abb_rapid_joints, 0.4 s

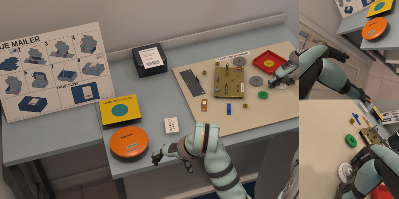R joints -41 57 14 100 115 -51 -55, 195 -500 9, 0 0 -100, 83 55 0, 31, tips 12 9 91, 13 70 91, 5 37 62. L joints 19 -6 -19 131 43 -146 73, 391 102 194, 0 0 -100, -100 0 0, 81, tips 13 10 103, 18 -89 104, 3 -89 105. Torso joints 329. Base. Camera 83 775 1222, 33 -62 -71, -92 -39 -8
T_ROB_R: MoveAbsJ [-41.4,57.3,13.9,100.0,114.7,-51.1,-55.3], vmax, fine, tool0;
T_ROB_R: g_MoveTo 31.3;
T_ROB_R: Set_thumb [12.2,9.4,91.1];
T_ROB_R: Set_index [12.7,69.8,91.2];
T_ROB_R: Set_middle [5.2,36.8,62.0];
T_ROB_L: MoveAbsJ [18.6,-5.9,-18.8,131.0,42.6,-146.1,73.0], vmax, fine, tool0;
T_ROB_L: g_MoveTo 80.6;
T_ROB_L: Set_thumb [12.8,10.3,103.3];
T_ROB_L: Set_index [17.8,-89.0,104.3];
T_ROB_L: Set_middle [3.4,-89.5,105.3];
Set_torso [328.8];
Set_base [0.0,0.0,0.0];

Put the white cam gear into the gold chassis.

T_ROB_R: MoveAbsJ [-41.4,57.2,13.9,99.8,114.8,-51.3,-55.6], vmax, fine, tool0;
T_ROB_R: g_MoveTo 24.9;
T_ROB_R: Set_thumb [13.1,13.4,90.2];
T_ROB_R: Set_index [13.7,64.8,91.2];
T_ROB_R: Set_middle [5.2,36.8,62.1];
